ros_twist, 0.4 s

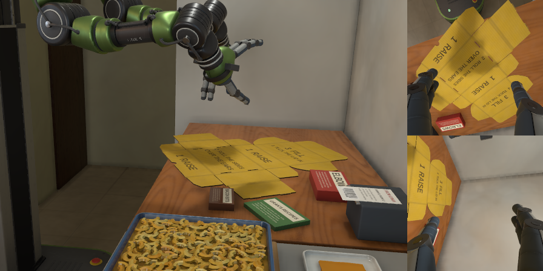R 704 -227 292, 61 77 -18, 11 14 98, 126, tips 0 -75 146, 12 74 147, -12 74 147. L 615 -6 198, -1 -1 -100, 40 92 -1, 126, tips 0 75 145, 12 -74 147, -12 -74 147. Base. Camera 690 -1322 419, -9 96 -26, 99 10 3

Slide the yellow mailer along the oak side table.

right_twist: {linear: {x: -0.001, y: 0.001, z: -0.101}, angular: {x: 0.00, y: 0.00, z: 0.00}}
right_gripper: {position: 0.126}
right_thumb: {thumb_x: 0.000, thumb_y: 0.000, thumb_z: 0.000}
right_index: {index_x: 0.000, index_y: 0.000, index_z: 0.000}
right_middle: {middle_x: 0.000, middle_y: 0.000, middle_z: 0.000}
left_twist: {linear: {x: -0.001, y: 0.001, z: -0.100}, angular: {x: 0.00, y: 0.00, z: 0.00}}
left_gripper: {position: 0.126}
left_thumb: {thumb_x: 0.000, thumb_y: 0.000, thumb_z: 0.000}
left_index: {index_x: 0.000, index_y: 0.000, index_z: 0.000}
left_middle: {middle_x: 0.000, middle_y: 0.000, middle_z: 0.000}
cmd_vel: {linear: {x: 0.000, y: 0.000}, angular: {z: 0.000}}
